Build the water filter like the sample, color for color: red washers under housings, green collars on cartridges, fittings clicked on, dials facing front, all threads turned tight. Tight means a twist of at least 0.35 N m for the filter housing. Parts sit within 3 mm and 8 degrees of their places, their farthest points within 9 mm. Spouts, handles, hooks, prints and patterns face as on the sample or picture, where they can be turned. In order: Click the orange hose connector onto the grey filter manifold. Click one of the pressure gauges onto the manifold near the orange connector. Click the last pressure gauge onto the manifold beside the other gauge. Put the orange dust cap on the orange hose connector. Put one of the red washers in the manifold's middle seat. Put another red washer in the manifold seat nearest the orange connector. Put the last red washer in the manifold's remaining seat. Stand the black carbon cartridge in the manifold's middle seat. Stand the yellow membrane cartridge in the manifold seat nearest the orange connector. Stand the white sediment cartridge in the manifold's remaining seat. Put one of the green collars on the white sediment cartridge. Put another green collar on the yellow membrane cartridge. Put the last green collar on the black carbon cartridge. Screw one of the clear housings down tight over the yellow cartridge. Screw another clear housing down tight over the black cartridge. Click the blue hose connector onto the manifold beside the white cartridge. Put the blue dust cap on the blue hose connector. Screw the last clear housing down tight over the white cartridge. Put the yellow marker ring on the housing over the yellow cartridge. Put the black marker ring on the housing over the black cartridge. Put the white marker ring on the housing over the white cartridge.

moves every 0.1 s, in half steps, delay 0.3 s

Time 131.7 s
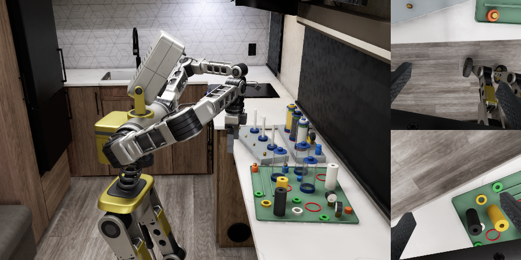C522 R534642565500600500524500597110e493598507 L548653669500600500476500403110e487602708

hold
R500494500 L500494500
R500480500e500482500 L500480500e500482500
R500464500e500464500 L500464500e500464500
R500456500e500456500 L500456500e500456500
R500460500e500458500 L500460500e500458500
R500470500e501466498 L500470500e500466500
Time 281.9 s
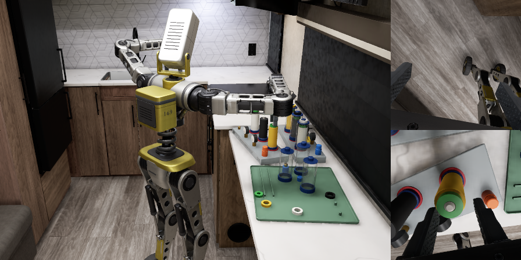C522 R593667684501600500508500400046e585620612 L464642799500600500568500427110e399590769

R480514398499504502500
R478518398498504501500
R474520398498506501500
R473520400500506500500
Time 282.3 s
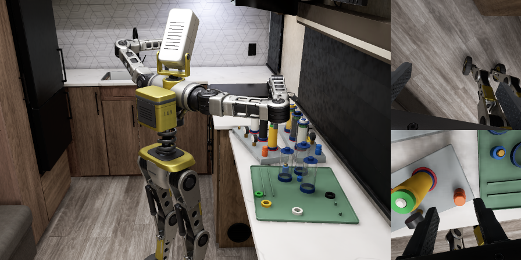C522 R590667664501600501505501400046e576621593 L464642799500600500568500427110e399590769

R471524402500504500500
R470532404499504502500e405508428
R471542408499504502500e401508439 Le500504500
R470550412498504499500e401502448
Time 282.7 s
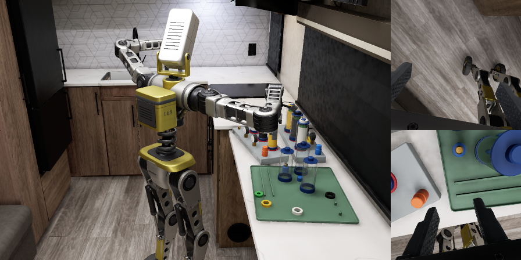C522 R584671642501600500502500400046e559622574 L464642799500600500569500427110e399590769

R469554416500504500500e400496458
R467558415499504502500e401494467
R466556417500504500500e404494478
R464556418500504500500e406492485
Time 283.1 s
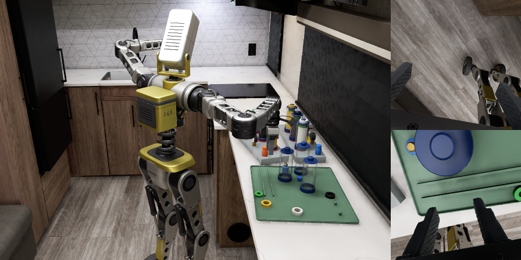C522 R578682623500600500499500400046e537623563 L464642799500600500568500427110e399591769

R464556418498504499500e413492491
R465554423498504499500e422490496
R468548432e442476499
R474538446500502500500e470464504
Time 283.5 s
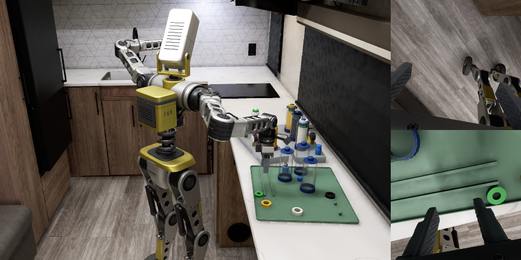C522 R570694605500600500496500400046e517621559 L464642799500600500569500427110e399590769

R484524464500502500500e485466502
R492512479e495482503
R497506491e499494502
Re502496501
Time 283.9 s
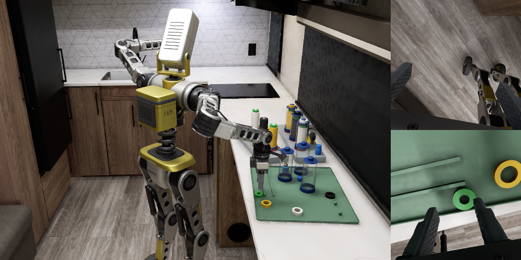C522 R564702593500600500494500400046e509616559 L464642799500600500568500427110e399590769

hold
hold
R500510500
R500518500e518496501
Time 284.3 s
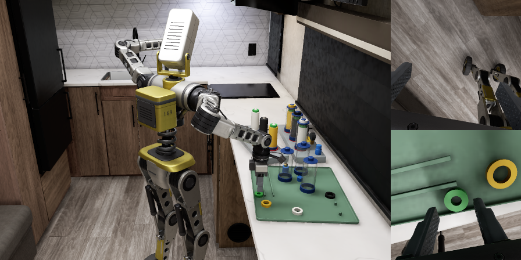C522 R564703592500600500494500400046e509614559 L464642799500600500568500427110e399590769

R502530501e533488501
R500536500e537482501
R500530500e533488501
R500518500e526494504
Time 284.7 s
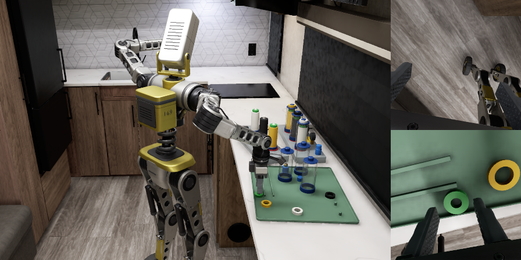C522 R564707592500600500494500400046e512613559 L464642799500600500569500427110e399591769

R500508500e510494501
hold
hold
hold
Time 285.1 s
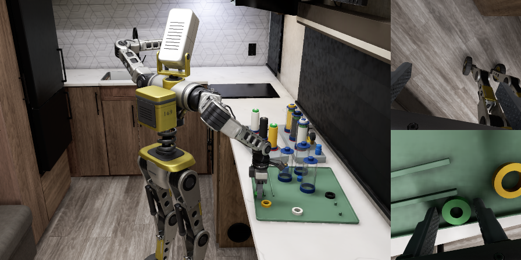C522 R564711592500600500494500400046e518611560 L464642799500600500568500427110e399590769

R500500500500500500481
hold
hold
hold
R499490502
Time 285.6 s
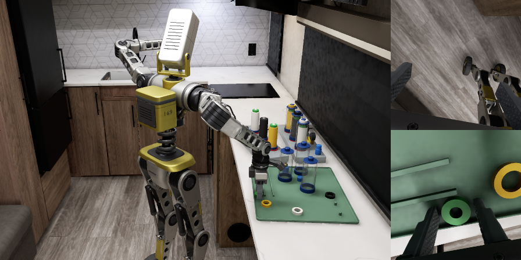C522 R564711592500600500494500400035e518611560 L464642799500600500569500427110e399590769

R499476502
R506460514500498500490
R515450534500492500500
R525446555499486502500
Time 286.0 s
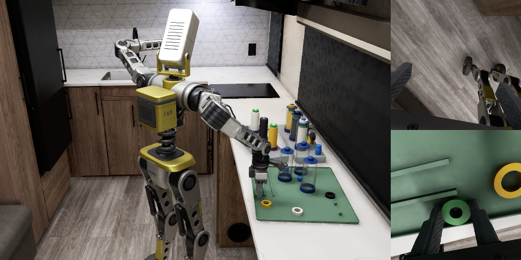C522 R564710592500600500494500400034e517610560 L464642799500600500568500427110e399590769

R534446575499482502500e549510502
R539448585500478500500e563520504
R538448589501478498500e571522508
R536448590500478500500e580524513
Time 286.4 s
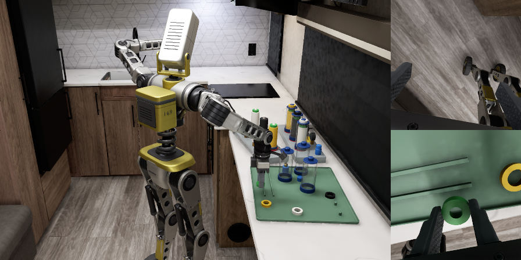C522 R568699601500600500501500400034e522609561 L464642799500600500569500427110e399590769

R534450589500478500500
R533450591502478501500
R531452593502478501500
R528456596500476500500
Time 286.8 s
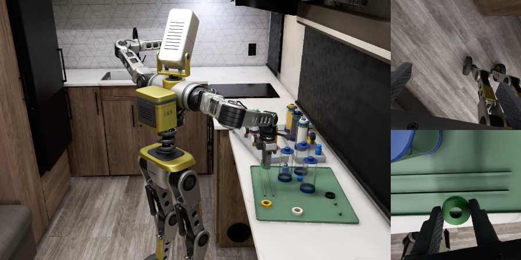C522 R576688620500600499518499402034e539614564 L464642799500600500569500427110e399590769

R527464600500476500500
R524468601500476500500
R520470602500476500500
R515470605501476498500
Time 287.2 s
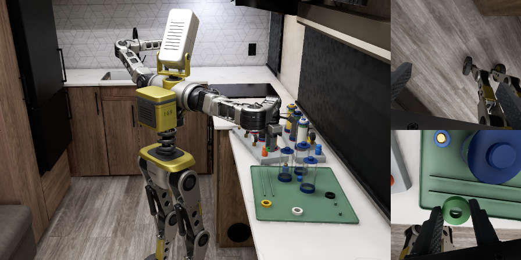C522 R582678640500600500534500406034e560620575 L464642799500600500568500427110e399590769

R513470604501476498500e571514596
R510470605502476501500e560506599
R506472606502476501500
R502480607500476500500
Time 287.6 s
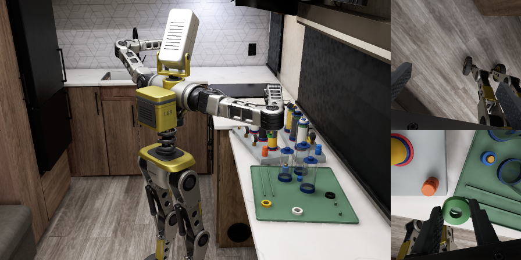C522 R586671662500600500550499414034e577625594 L464642799500600500568500427110e399590769

R501488609501476498500
R499496608501474498500
R497498608502474499500
R497502601502478501500
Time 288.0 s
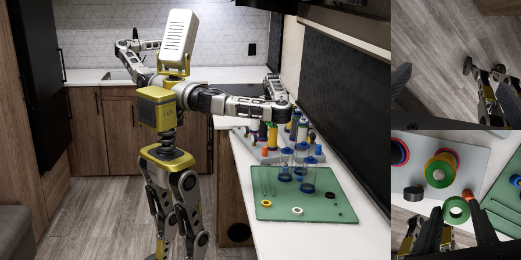C522 R587666685500600500565500424034e587626618 L464642799500600500568500427110e399590769

R498504589500480500500
R498506568501484498500
R499506546502490499500
R501504523502494501500
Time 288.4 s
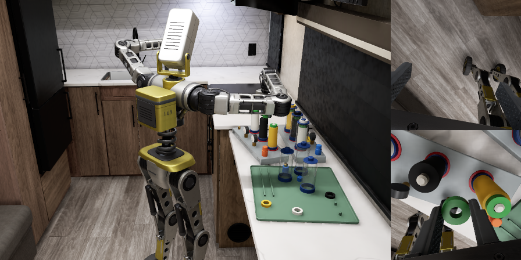C522 R587666707500600500577500437034e588626639 L464642799500600500568500427110e399590769

hold
hold
R500500500
hold
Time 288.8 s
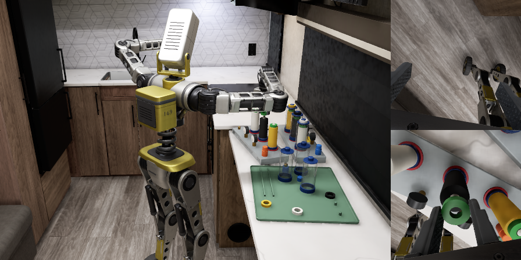C522 R587667716500600500582500443034e587626645 L464642799500600500568500427110e399590769

R500504500
R500512500
R500518500
R502522501
R502522501
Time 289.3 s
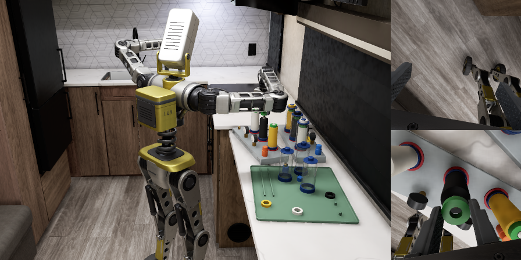C522 R587668716500600500582500443034e587627645 L464642799500600500568500427110e399590769

R500520500
R500512500501502498500
R500506500
R500504500500500500500
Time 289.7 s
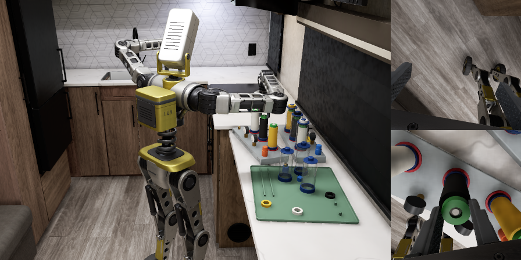C522 R587672716500600500582500443034e587629645 L464642799500600500568500427110e399590769

hold
hold
R500502500500500500538
hold
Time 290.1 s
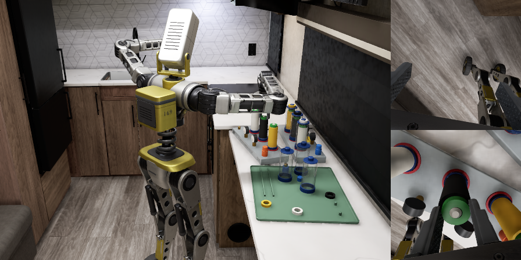C522 R587672716500600500582500442034e587629645 L464642799500600500568500427110e399590769

hold
hold
R501492498500498500500
R500476494500496500500
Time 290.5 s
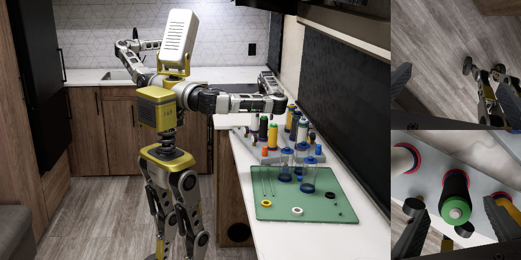C522 R587673716500600500582500442072e587629645 L464642799500600500568500427110e399590769

R501464484500490500500
R503462470500482500500
R505472456500472500500
R506486445500466500500
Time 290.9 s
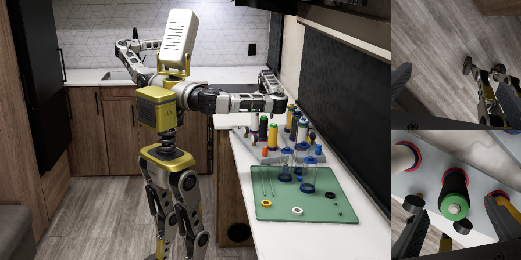C522 R587669715500600501584500445072e587627644 L464642799500600500569500427110e399590769

R508496440500462500500
R506500439500462500500
R506500439500462500500
R508500440498462501500
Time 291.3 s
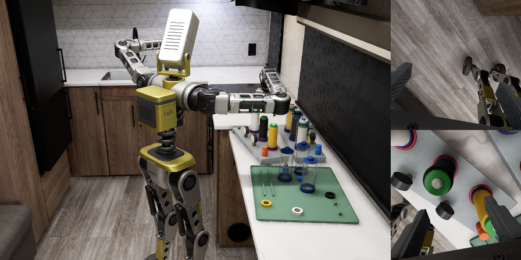C522 R588665704501600501594500467072e588626633 L464642799500600500568500427110e399590769

R510500438498460501500
R510500438500460500500
R512500439500462500500
R514502439500462500500
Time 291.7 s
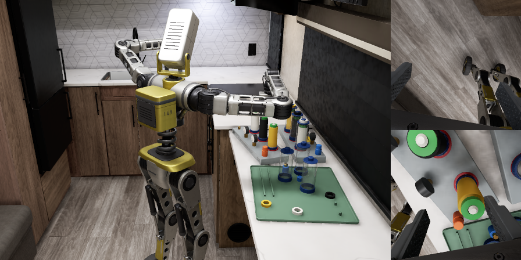C522 R590665691500600500600500495072e587626620 L464642799500600500569500427110e399590769

R517502442498462499500
R521504444498462499500
R523504444500460500500
R527504443499460502500
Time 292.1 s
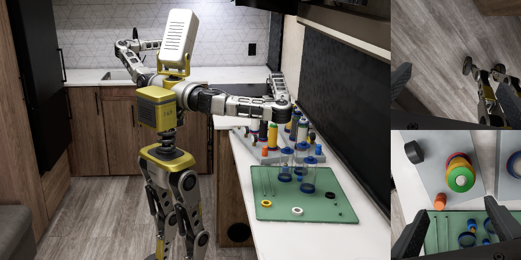C522 R593665678500600501597499524072e584626607 L464642799500600500568500427110e399590769

R531506446500462500500
R534506450500462500500
R536504450500462500500
R536504450498460499500
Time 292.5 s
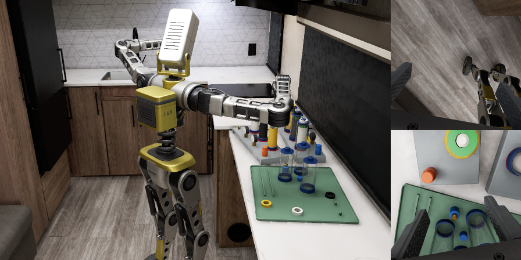C522 R599666666500600501586500550072e579625597 L464642799500600500568500427110e399590769

R538506451498460499500
R539506453500462500500
R541506454500462500500
R541506452500460500500
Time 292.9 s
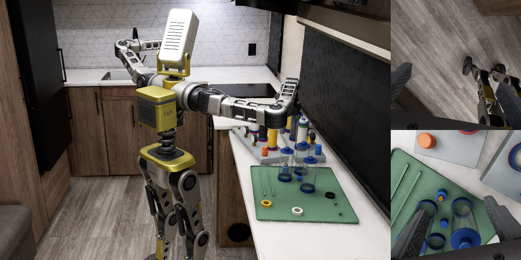C522 R606667655500600500568500573072e575624591 L464642799500600500568500427110e399590769

R538506455501462498500
R534508462501468498500
R526508470498474499500
R516506480498482499500
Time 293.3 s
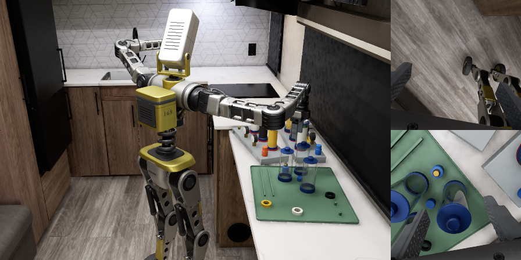C522 R615668645500600501545500589072e572623587 L464642799500600500568500427110e399590769

R509504490
R503502497500498500500
hold
R500500500
